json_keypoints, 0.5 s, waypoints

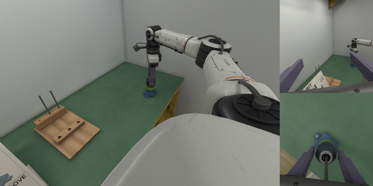R 413 -665 97, 0 0 -100, 57 -82 0, 63. L 381 177 472, 45 -89 -7, -88 -46 11, 128. Base. Head -58 38. Camera 116 -73 520, 42 -66 -62, -85 -53 0
{"right": {"points": [412.4, -664.7, 217.1, 388.9, -630.6, 97.0, 436.4, -698.9, 97.1]}, "left": {"points": [327.2, 283.5, 480.6, 315.9, 142.9, 480.0, 446.7, 210.4, 464.4]}, "base": [0.0, 0.0, 0.000], "head": [-1.009, 0.668]}

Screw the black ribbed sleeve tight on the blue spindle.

{"right": {"points": [412.8, -664.9, 217.1, 391.1, -656.3, 97.1, 434.8, -673.4, 97.2]}, "left": {"points": [327.4, 283.6, 480.6, 315.8, 143.1, 480.0, 446.8, 210.3, 464.4]}}
